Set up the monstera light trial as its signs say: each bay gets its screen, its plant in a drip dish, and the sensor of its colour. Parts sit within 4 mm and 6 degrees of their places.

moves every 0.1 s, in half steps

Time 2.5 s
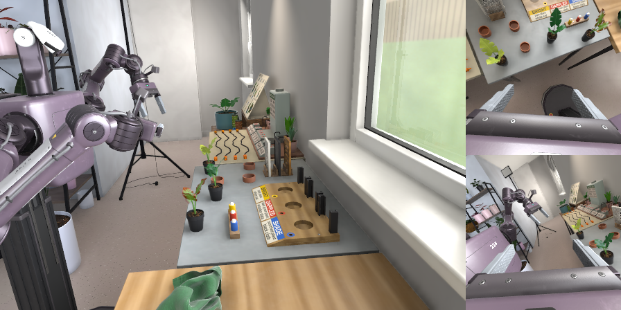C517 R432538476487507599592538509110e373569385 L418551575536590475458491409110e335518630

R498500499 L498500499
hold
Re496490499 Le501496502
Re492482498 Le501492504
R496500501e490476499 L496500501e500488506
R496500501e490478499 L496500501e500488506
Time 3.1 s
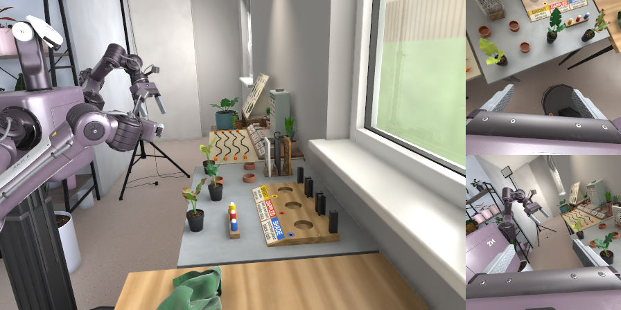C517 R432538476487507599592538509110e372566385 L418551575536590475458491410110e335517631

Re494482498 Le501488502
hold
hold
hold
hold
hold
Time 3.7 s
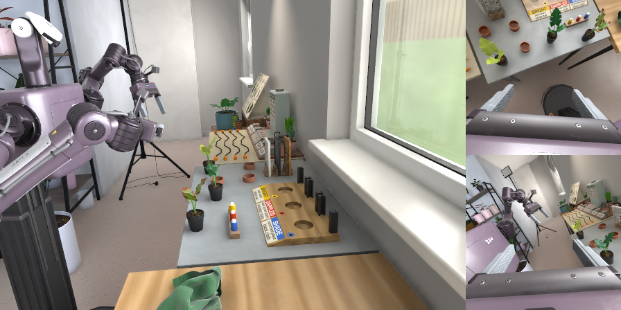C517 R432538476487507599592538509110e371564385 L418551575535590475458491409110e335516631

B504501498
B512504495
B522507490
B531510486
B540513482
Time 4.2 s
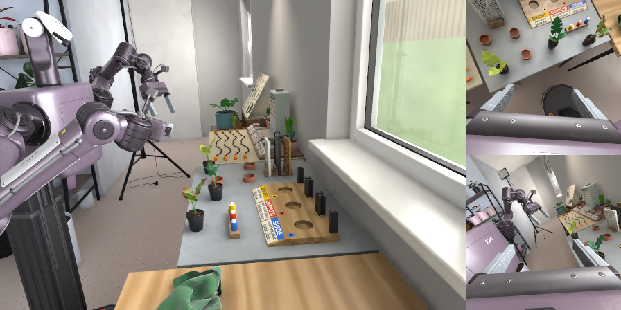C517 R441538475491507599592538506110e376564386 L431551574535590474455492411110e347515633

B546515479
B550516477
B552516476
B553517476
B551516477
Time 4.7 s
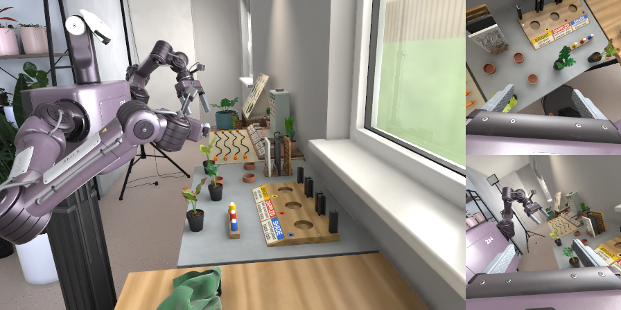C517 R465538472499507600593538499110e394564388 L463551571532590471448491415110e387516637

B548515478
B543513480
B536512484
B527509488
B518506491
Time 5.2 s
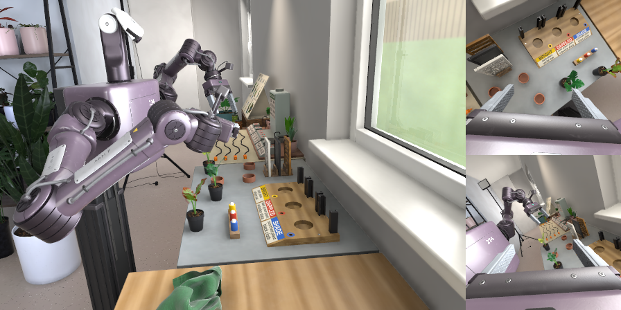C517 R487538467506507600592538492110e408564389 L491551567530590469442491419110e417516638

B509503495
hold
hold
hold
hold
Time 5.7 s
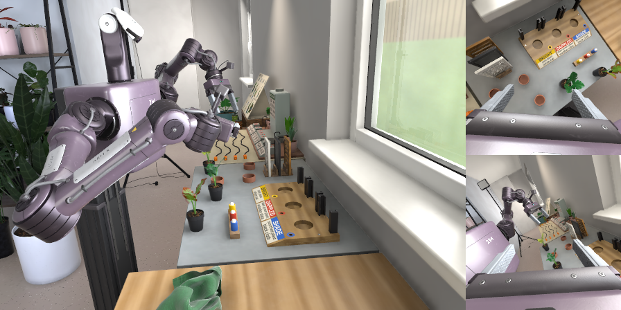C517 R486538467506507600592538491110e409564389 L491551566530590469442492419110e421516638

hold
hold
hold
hold
hold
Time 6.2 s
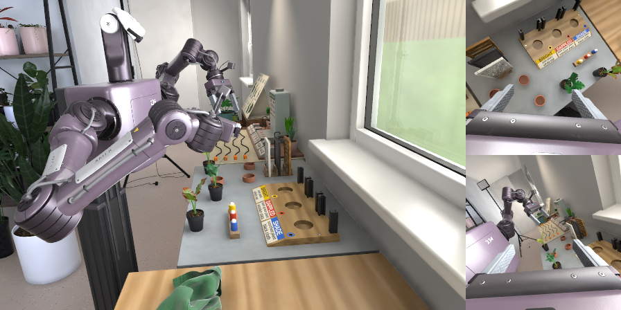C517 R487538467506507600592538491110e409564389 L492551566530590469442491419110e421516638

hold
R498496500 L498496500
R498486500e502488500 L498488500e504486500
R498476500e502474500 L498476500e502474500
R496466502e502464500 L498466502e502464500
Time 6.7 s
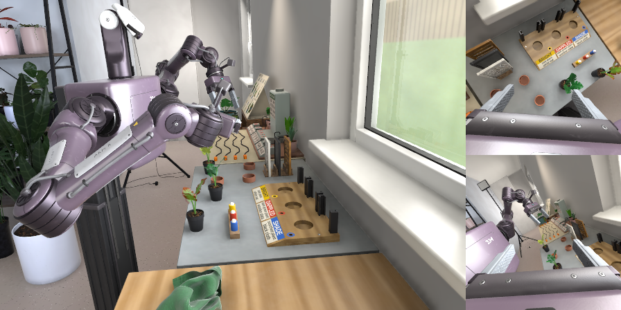C517 R487535466507507600592538491110e410561389 L492547566530590469442491419110e421513638

R496458502e502460500 L496458502e504458500
R498448500e504454500 L496448500e506452498
R498448500e506454500 L498448500e506452498
R498452500e504456500 L498452500e504454498
R498456502e502458500 L498456500e504456500
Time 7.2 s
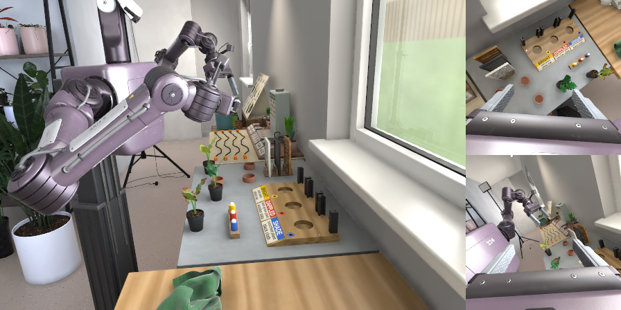C517 R487521466507507600592538491110e410549389 L492534566530590469442491419110e422501638

R496458502e502458500 L498458502e502458500
R496458500e502460500 L496458502e502458500
R496460500e502460500 L496460502e502458500
R496458500e502458500 L498460500e504458500
R498458502e502458500 L498458500e504456500
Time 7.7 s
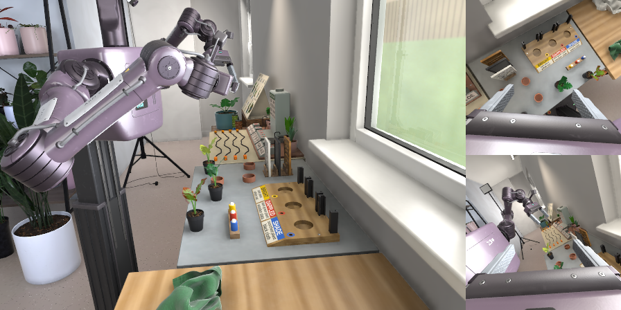C517 R487510466507507600592538491110e410538389 L492523566530590469442491419110e422489638

R498458500e502456500 L498458500e502456500
R498458500e502456500 L496458500e502456500
R496456500e502456500 L496458502e504456500
R496456502e502456500 L496456502e504456500
R496456502e502456500 L498454500e504454500
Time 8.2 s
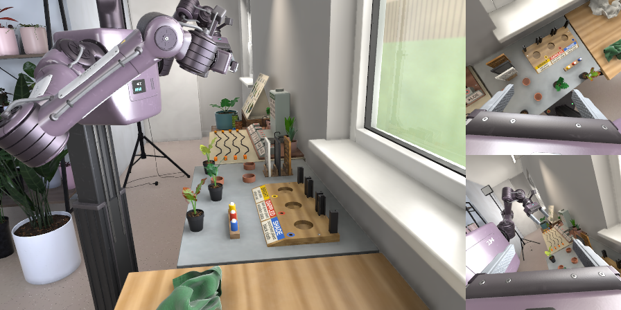C517 R487499466507507600592538491110e410526389 L492512566530590469442491419110e422477638

R498456500e502456500 L498456500e504454500
R498456500e502456500 L498458500e502456500
R496460500e500458500 L496462500e502458500
R496468502e498460500 L496468502e500462502
R496480502e498472500 L496480502e502474500
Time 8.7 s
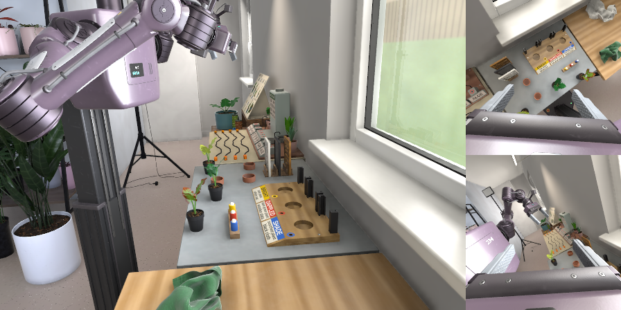C517 R487488467507507600592538491110e410514389 L492501566530590469442491419110e421466638

hold
L498496500
hold
hold
hold
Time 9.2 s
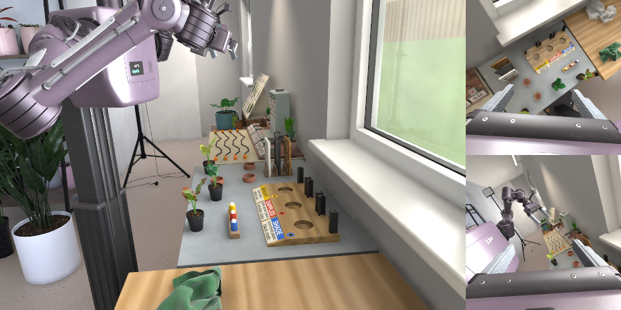C517 R487488467507507600592538491110e409513389 L492500566530590469442491419110e421465638

L507516511498506498460e482498497
L518538523496510496460e462500493
L530558534494516496460e466504496
L538570537492524493500e478502496
L546578535491528491460e494502502
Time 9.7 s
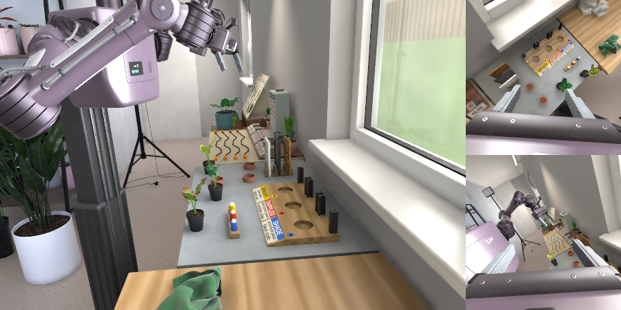C517 R487487466507507600592538491110e409513389 L499512572528588461431490428084e414465637

L548582533491528489460
L548584529491530489460
L548584525491532489460
L549584521489532489460
L549584519489532489471
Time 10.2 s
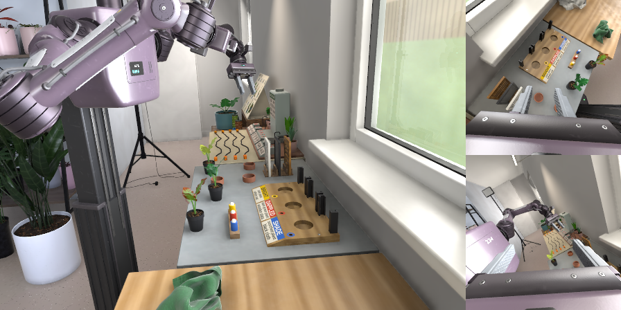C517 R487487467507507600592538491110e409513389 L515538581521580443411491455034e424466638

L549584517491532489500
L549584517491532489500
L547584517491530489500
L549582515491528489500
L549582515491526491500
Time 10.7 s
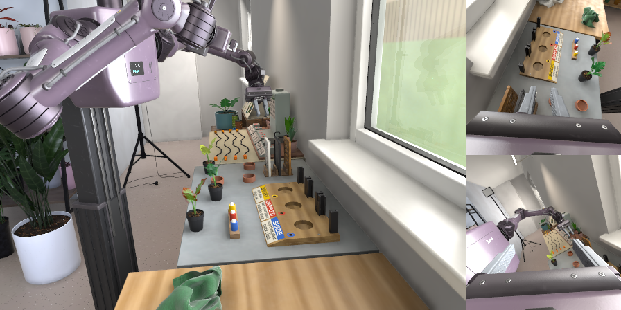C517 R487487467507507600592538491110e409513389 L529562586510572431402497483027e447478639

R496498498 L549584515493524491500
L549582515496516494500e587584464
L547578515498508496500e579570455
L539558513500504498500
L523542510
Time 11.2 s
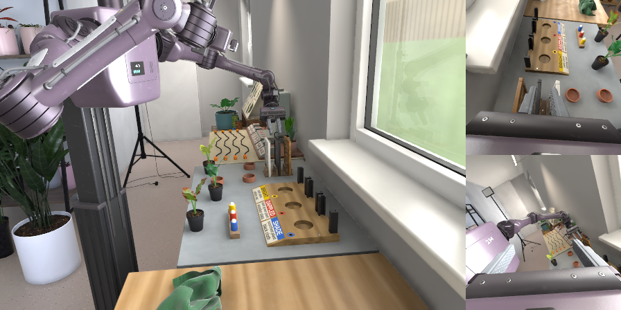C517 R487487467507507600592538491110e409513389 L541581590504569428400499494027e469498629

L510520505
hold
hold
hold
hold
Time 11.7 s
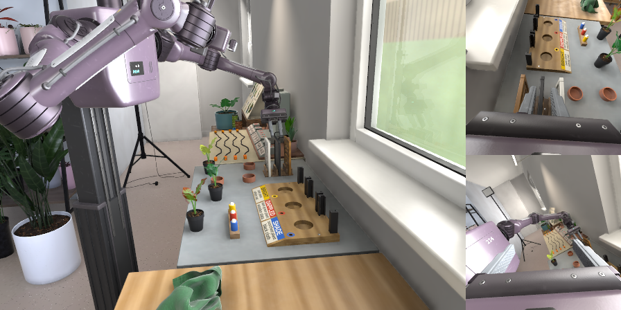C517 R487487467507507600592538491110e409513389 L542584590504569428400500494027e471500627

L500498498
L500506496
L498518494
L499530492
L499534492e513508485
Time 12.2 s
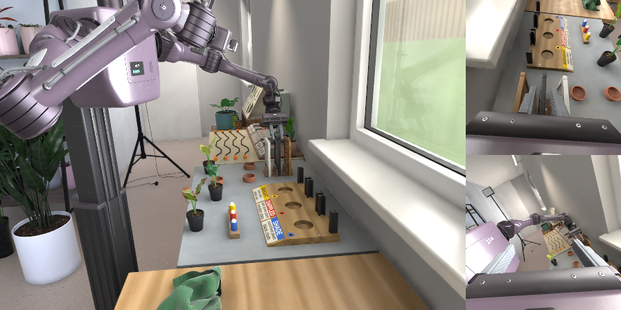C517 R487487467507507600592538491110e409513389 L543589589504569428400500494027e473502625

L499532490
L499524492
L496516494
L496504498
hold
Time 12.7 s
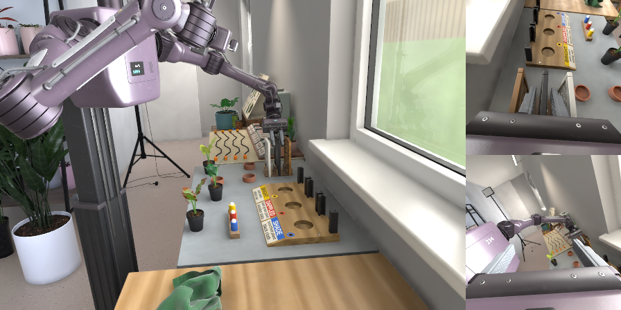C517 R487487467507507600592538491110e409513389 L543594588504569428400500494027e475504623

hold
hold
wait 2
L494496498
L494494496
L494496498
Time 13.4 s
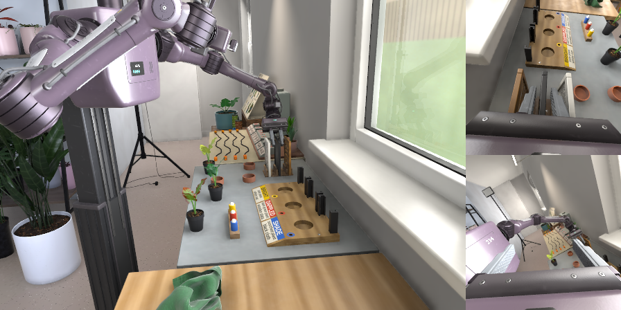C517 R487487467507507600592538491110e409513389 L543594588504569428400500494027e474504624

hold
hold
L498498498500500498481
hold
hold
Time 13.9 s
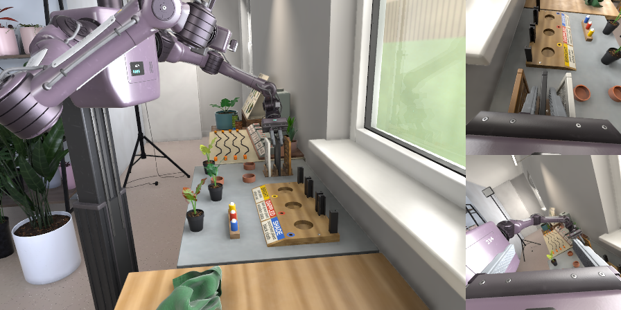C517 R487487467507507600592538491110e409513389 L543594588505569428400501494014e474504624

hold
hold
hold
L496496498500500500497
L496480498e500486504
L496462498e495472512
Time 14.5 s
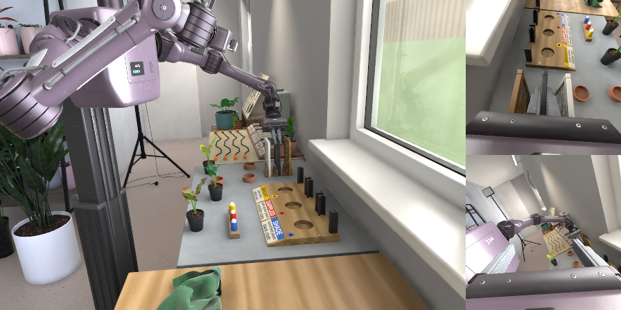C517 R487487467507507600592538491110e409513389 L543594588504569428400500494009e473502625

L497448486
L498442468
L504440444
L505442426
L508444414
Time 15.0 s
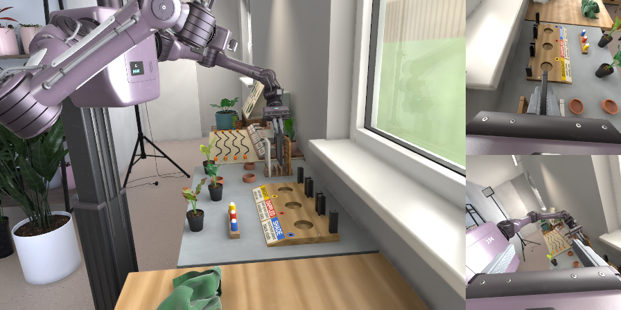C517 R487487467507507600592538491110e409513389 L544578577505569428400500494009e470496629

L508446410
L508454408
L509460406498500500500
L511468405
L513476403498500500500
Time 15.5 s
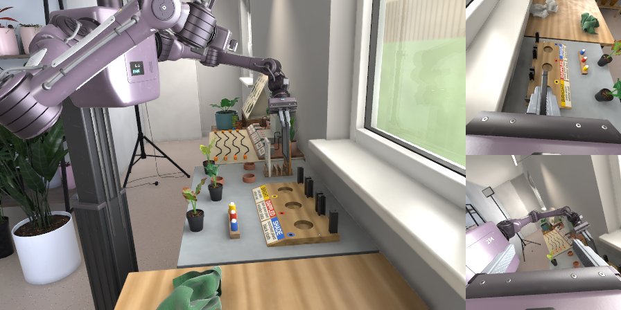C517 R487487467506507600592538491110e409513389 L547567554504569428400500494009e474497626

L515482401498500500500
L517486401496500500500
L515490401
L515494401
L517496403498500498500
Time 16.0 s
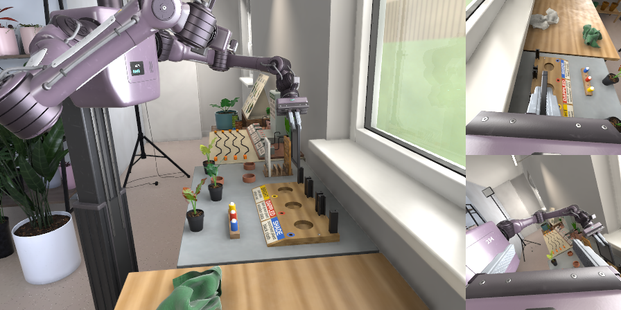C517 R487487467507507600592538491110e409513389 L552564527504568427400500494009e485502614

L517500403496500498500
L517502403
L517504403498500500500
L517504403
L517504403498498500500
